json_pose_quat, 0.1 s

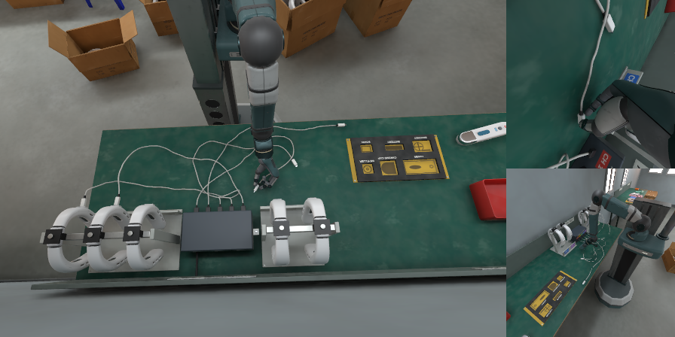R 103 -481 17, -51 -56 -65, 86 -36 -36, 3, tips 15 34 124, 16 60 126, 6 43 74. Base. Camera 118 -753 989, -4 33 -94, 100 2 -3
{"arm": {"position": [0.103, -0.481, 0.017], "rotation": [0.070, 0.714, 0.559, -0.415], "gripper": 0.003, "thumb": [0.015, 0.034, 0.124], "index": [0.016, 0.060, 0.126], "middle": [0.006, 0.043, 0.074]}, "base": [0.000, 0.000, 0.000]}

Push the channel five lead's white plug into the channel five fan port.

{"arm": {"position": [0.108, -0.483, 0.017], "rotation": [0.062, 0.687, 0.587, -0.424], "thumb": [0.015, 0.034, 0.125], "index": [0.015, 0.060, 0.126]}}
